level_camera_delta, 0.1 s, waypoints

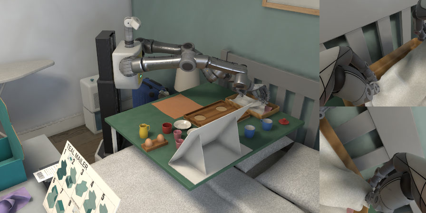R 647 898 1762, 49 85 -21, 72 -25 64, 0, tips 18 48 132, 26 61 135, 6 61 134, -11 57 131. L 546 929 1910, 24 92 -32, -94 13 -31, 0, tips 19 -52 131, 22 -65 136, 6 -58 134, -11 -56 132. Base. Camera 978, -1 47 88, 100 1 0

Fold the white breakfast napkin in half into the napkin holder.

R511501506501502496500t501513494i498490496m500496498r500501500 L500500500t503473484i499525489m500509495r500499500 B500500500
